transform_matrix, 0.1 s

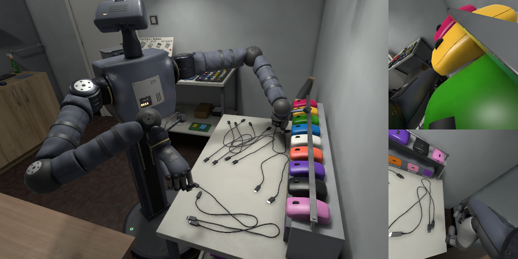R 492 -137 162, 0 0 -100, 100 -1 0, 12, tips 17 27 106, 18 66 108, 6 43 74, -10 40 66, -21 39 59. L 433 511 32, 6 9 -99, 60 -80 -4, 0, tips 13 -38 106, 19 -50 109, 7 -44 65, -10 -42 59, -22 -41 53. Base. Camera 947 -410 672, -69 51 -51, 63 77 -8
right matrix: 0.012 1.000 0.003 0.492 1.000 -0.012 0.000 -0.137 0.000 0.003 -1.000 0.162; gripper: 0.012; thumb: 0.017 0.027 0.106; index: 0.018 0.066 0.108; middle: 0.006 0.043 0.074; ring: -0.010 0.040 0.066; little: -0.021 0.039 0.059
left matrix: 0.798 0.601 0.055 0.433 0.595 -0.799 0.089 0.511 0.098 -0.038 -0.994 0.032; gripper: 0.000; thumb: 0.013 -0.038 0.106; index: 0.019 -0.050 0.109; middle: 0.007 -0.044 0.065; ring: -0.010 -0.042 0.059; little: -0.022 -0.041 0.053
base: 0.000 0.000 0.000

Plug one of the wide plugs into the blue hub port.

right matrix: 0.012 1.000 0.000 0.494 1.000 -0.012 0.000 -0.137 0.000 0.000 -1.000 0.161; ring: -0.010 0.040 0.067
left matrix: 0.796 0.602 0.064 0.447 0.596 -0.798 0.088 0.514 0.105 -0.032 -0.994 0.037; thumb: 0.020 -0.052 0.097; index: 0.023 -0.034 0.096; ring: -0.010 -0.043 0.057; little: -0.021 -0.041 0.053
